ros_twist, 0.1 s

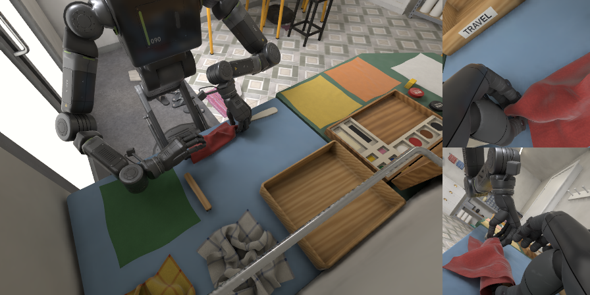R 399 -88 52, -9 76 -65, -8 64 76, 65, tips 15 7 124, 21 87 125, 4 86 126, -13 87 122, -27 89 109. L 381 105 14, 0 0 -100, -98 -21 0, 4, tips 16 -40 122, 21 -58 125, 4 -59 125, -13 -54 122, -28 -56 109. Base. Camera 824 -219 663, -50 28 -82, 52 85 -2

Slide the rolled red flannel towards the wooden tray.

right_twist: {linear: {x: -0.005, y: 0.031, z: 0.003}, angular: {x: 0.00, y: 0.00, z: 0.00}}
right_gripper: {position: 0.065}
right_thumb: {thumb_x: 0.000, thumb_y: 0.000, thumb_z: 0.000}
right_index: {index_x: 0.000, index_y: 0.000, index_z: 0.000}
right_middle: {middle_x: 0.000, middle_y: 0.000, middle_z: 0.000}
right_ring: {ring_x: 0.000, ring_y: 0.000, ring_z: 0.000}
right_little: {little_x: 0.000, little_y: 0.000, little_z: 0.000}
left_twist: {linear: {x: 0.000, y: 0.000, z: 0.000}, angular: {x: 0.00, y: 0.00, z: 0.00}}
left_gripper: {position: 0.000}
left_thumb: {thumb_x: 0.000, thumb_y: 0.000, thumb_z: 0.000}
left_index: {index_x: 0.000, index_y: 0.000, index_z: 0.000}
left_middle: {middle_x: 0.000, middle_y: 0.000, middle_z: 0.000}
left_ring: {ring_x: 0.000, ring_y: 0.000, ring_z: 0.000}
left_little: {little_x: 0.000, little_y: 0.000, little_z: 0.000}
cmd_vel: {linear: {x: 0.000, y: 0.000}, angular: {z: 0.00}}
